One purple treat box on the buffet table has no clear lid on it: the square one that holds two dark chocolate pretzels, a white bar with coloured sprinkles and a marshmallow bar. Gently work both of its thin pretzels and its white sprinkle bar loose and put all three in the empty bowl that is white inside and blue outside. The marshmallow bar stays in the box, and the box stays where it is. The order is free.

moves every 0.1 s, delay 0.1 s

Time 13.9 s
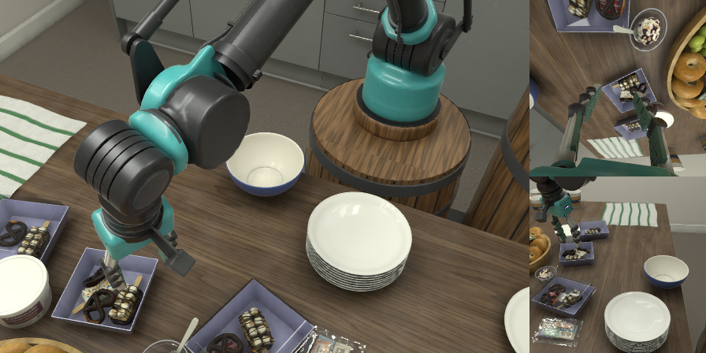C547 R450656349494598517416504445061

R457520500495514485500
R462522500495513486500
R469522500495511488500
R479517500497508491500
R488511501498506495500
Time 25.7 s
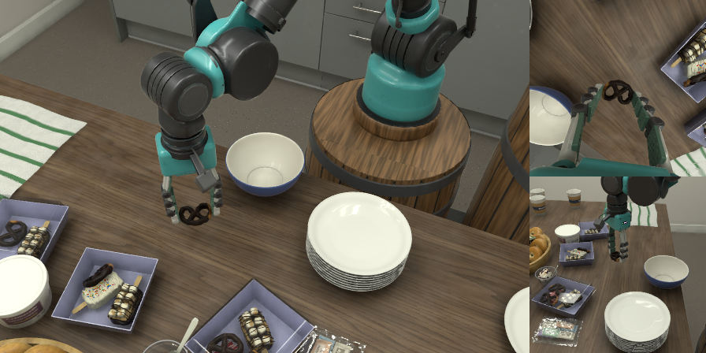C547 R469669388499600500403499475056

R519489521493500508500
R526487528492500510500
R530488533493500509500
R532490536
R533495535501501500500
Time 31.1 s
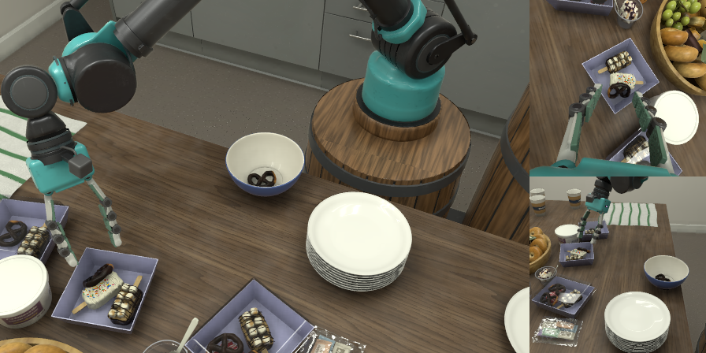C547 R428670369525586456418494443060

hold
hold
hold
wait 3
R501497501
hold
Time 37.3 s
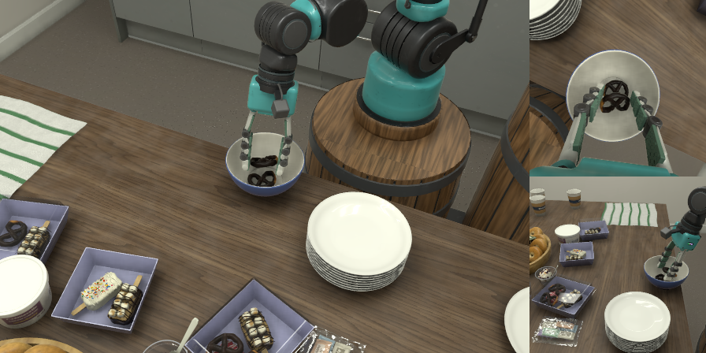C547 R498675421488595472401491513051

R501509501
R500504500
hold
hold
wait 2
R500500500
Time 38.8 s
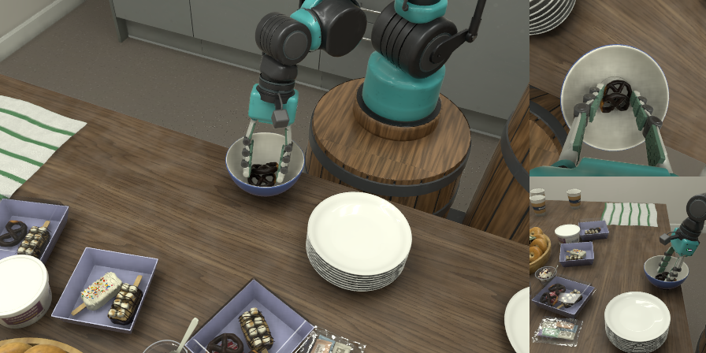C547 R498679421488595473401491513051

hold
hold
hold
hold
R501494501
R500488500500501500484
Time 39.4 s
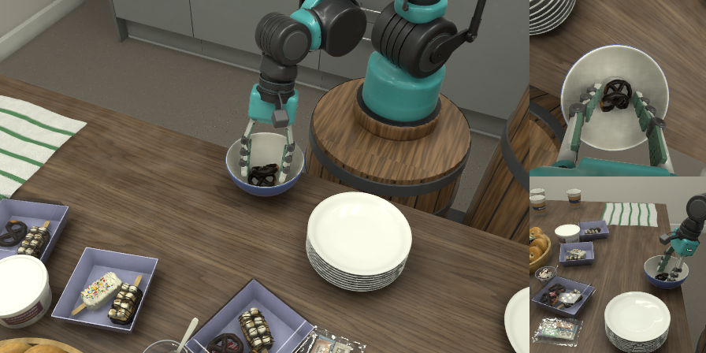C547 R498678421488595473401491513059

R496480496499503500500
R489474490498505500500
R481472482497507500500
R474473475496509500500
R468482470496511500500
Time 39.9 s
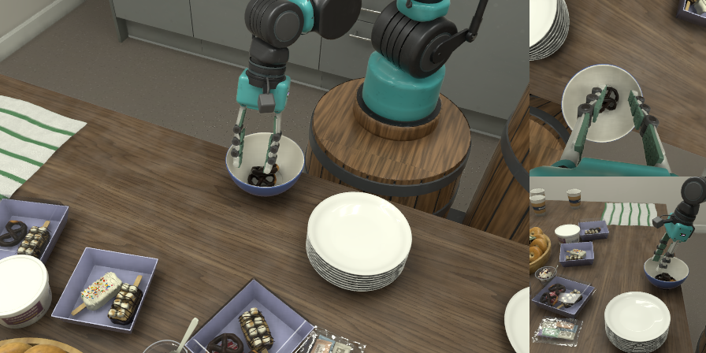C547 R491666415486595471403492522043

R465491467496511500500
R464498466496510500500
R464502467496510500500
R464503467495510500500
R464502467495509500500
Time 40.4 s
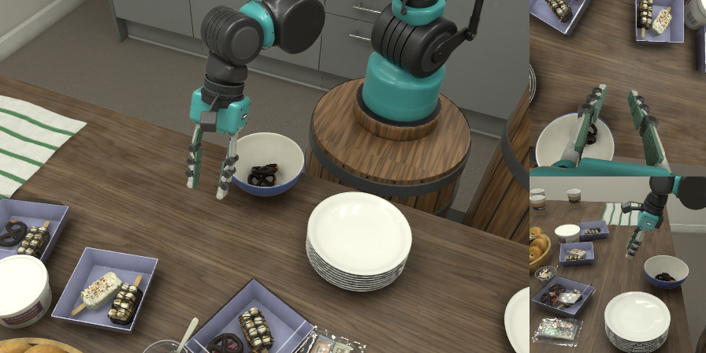C547 R472664397481593468409496542043

R464502467496509500500
R464503467496510500500
R465502467496510500500
R464502467496510500500
R464503468496510500500
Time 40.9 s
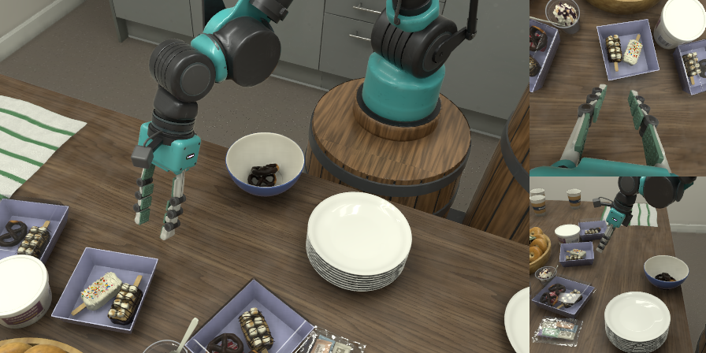C547 R452666377476591466419500558043

R466504469496509500500
R470505472496508500500
R476506477497507501500
R484504485498505501500
R491502492498503500500
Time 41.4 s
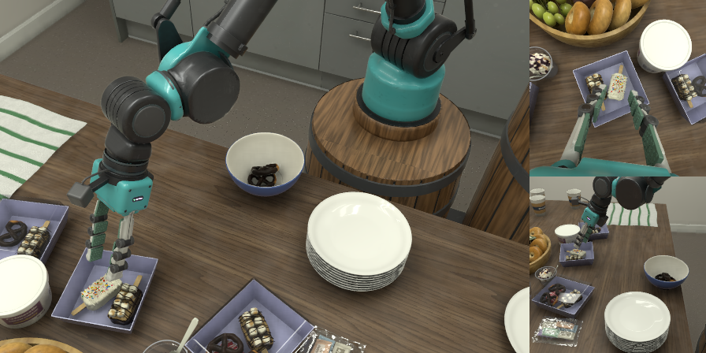C547 R435670362471589465429504570043

R497500497
R500499499
R501499500500500501500
hold
hold
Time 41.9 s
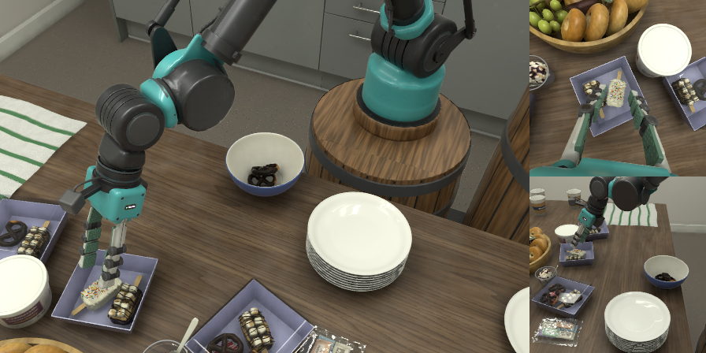C547 R433671360470588464430505571043

R500501500500500499500
R499505499499501498500
R497511497
R496515495500501499500
R496514494500501499500
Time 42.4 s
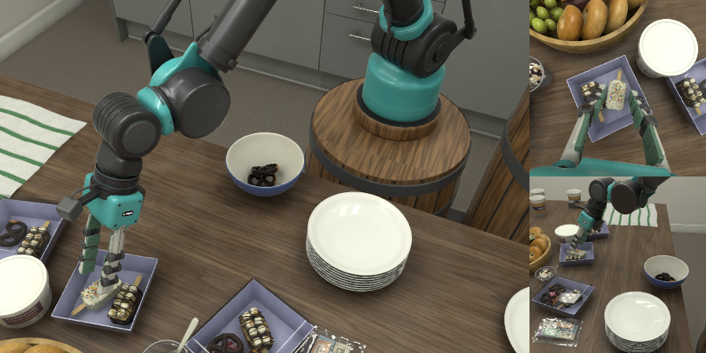C547 R432675359471589464431507572043

R496511495
R498507497
R499505498
R500503499
R500501499
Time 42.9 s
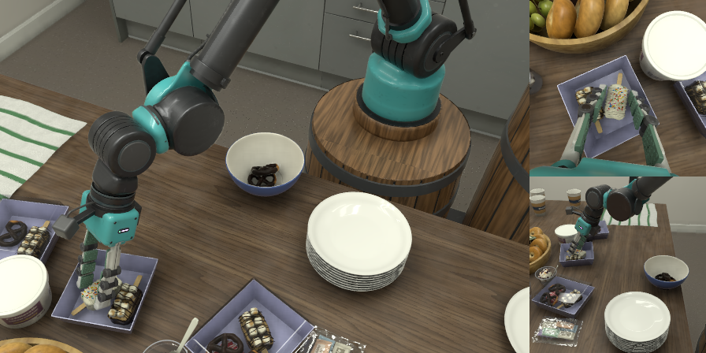C547 R430681357472589464432508572043

hold
hold
R501498501500500500492
hold
hold
hold
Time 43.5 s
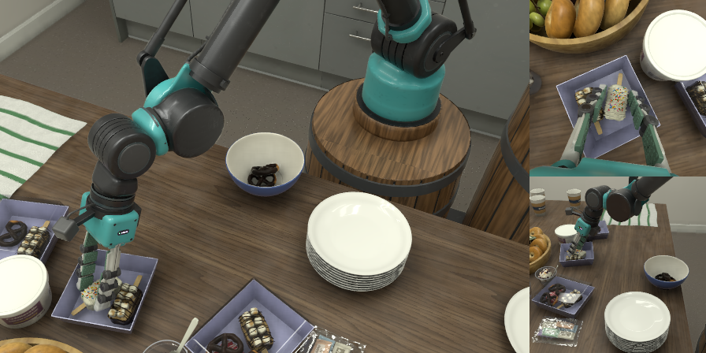C547 R430681356472589464431508572041

hold
hold
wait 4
R501497501
hold
hold
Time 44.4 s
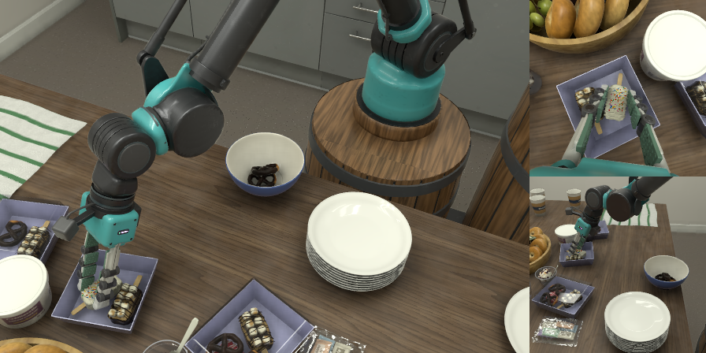C547 R430681356472589464431508572036

hold
R502495501
R502490502
R503485503
R504482504
R504477504
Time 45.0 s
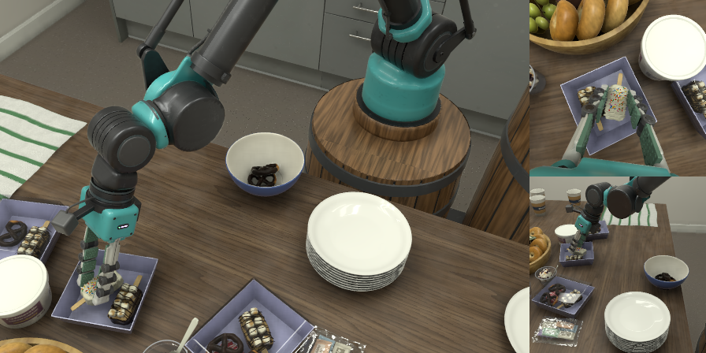C547 R431677357472589464432508572036

R505474504
R504478503
R503485502
hold
R501497501
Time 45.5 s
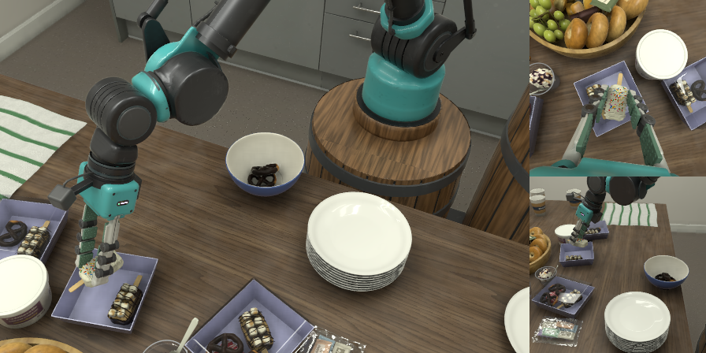C547 R432667359472589464432508572036

R501498501
hold
R502498501
R504497504
R509496508
R517493515
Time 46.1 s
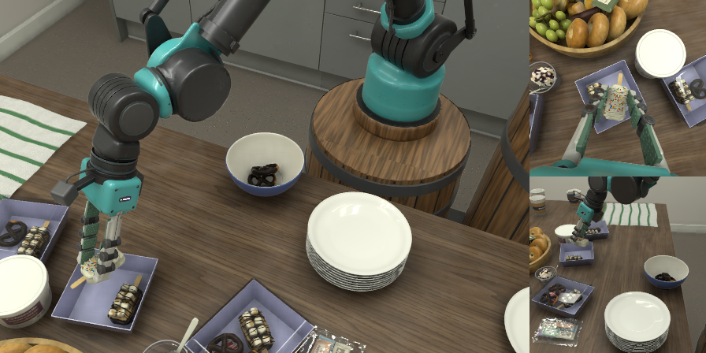C547 R434666360472589464432508572036

R524490521501501501500
R530488527
R535487530501501500500
R537487533502501500500
R537487533
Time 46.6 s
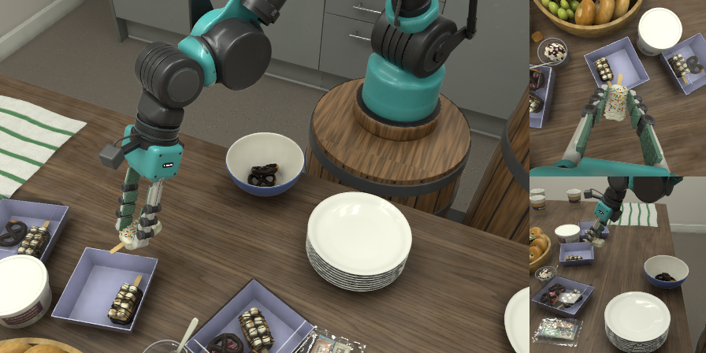C547 R449661374470589466433506574036

R536487533501501500500
R536488533502501500500
R537490533502501500500
R537491533
R537491533501501500500
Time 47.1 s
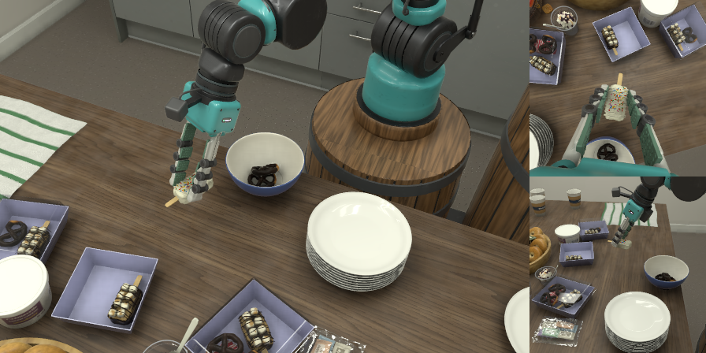C547 R469655392469590468434504575036

R538493533502501500500
R538496533502501500500
R536500533502501500500
R532512529502501500500
R527523524502501500500
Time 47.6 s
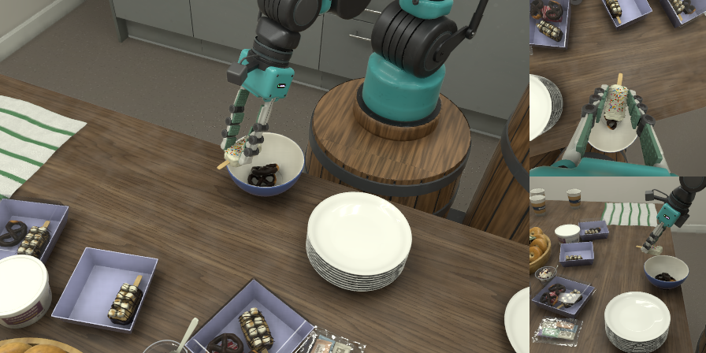C547 R489654411468590472435501576036

R518530516
R511532510501501500500
R506526505
R504517503
R502511501501500499500
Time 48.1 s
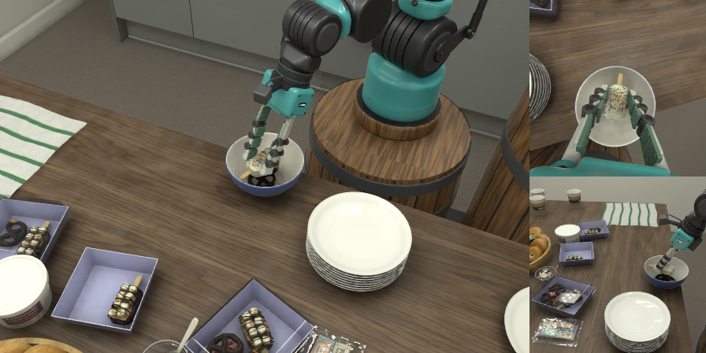C547 R496669418467590473436500577036

R501508500
R501504500
hold
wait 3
R500499500
R500500499
